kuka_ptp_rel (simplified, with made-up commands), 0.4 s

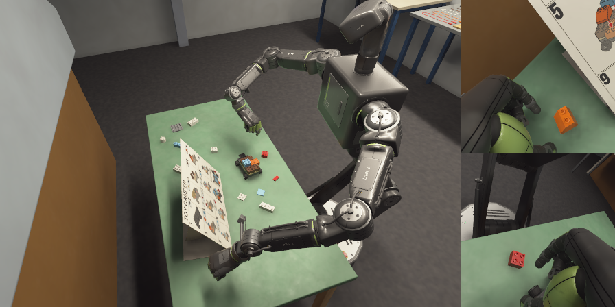R joints 70 55 -89 95 114 -83 -104, 369 -240 875, 0 0 -100, -74 67 -1, 26, tips 15 19 125, 15 75 125, 6 44 74, -10 40 66, -22 39 60. L joints 64 54 -88 65 71 -31 20, 593 408 806, -1 -1 -100, -100 2 1, 26, tips 15 -18 124, 15 -76 125, 7 -43 74, -10 -40 66, -21 -39 59. Torso joints 456. Base. Camera 567 828 1773, -5 -72 -69, -99 12 -5

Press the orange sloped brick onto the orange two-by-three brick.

R: PTP_REL {A1 0.04, A2 0.00, A3 0.02, A4 -0.03, A5 0.04, A6 -0.06, A7 -0.01}
R: GRIP(25.9)
L: PTP_REL {A1 1.44, A2 -2.85, A3 -2.62, A4 -4.08, A5 3.03, A6 1.42, A7 -1.92}
L: GRIP(26.2)
